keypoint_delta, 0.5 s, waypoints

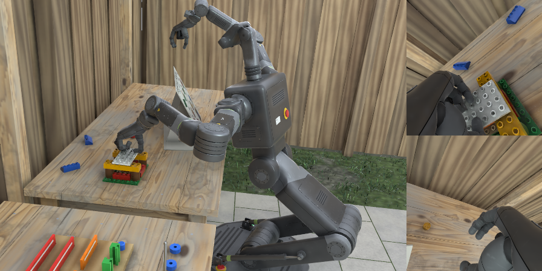R -98 371 2067, 0 100 0, -88 0 47, 44, tips 15 17 124, 24 76 125, 6 76 126, -10 40 66, -22 40 59. L -232 646 1353, -2 100 1, 99 2 -13, 14, tips 17 -26 106, 18 -66 108, 6 -44 74, -10 -40 66, -22 -39 59. Base. Camera 724, 2 38 92, 100 -6 0

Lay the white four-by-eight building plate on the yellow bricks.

R500500500496501502504501498t500500500i500500500m500500500r500500500l500500499 L495500532493500500513501497t500493500i501511500m500500500r500500500l501499499 B500500500
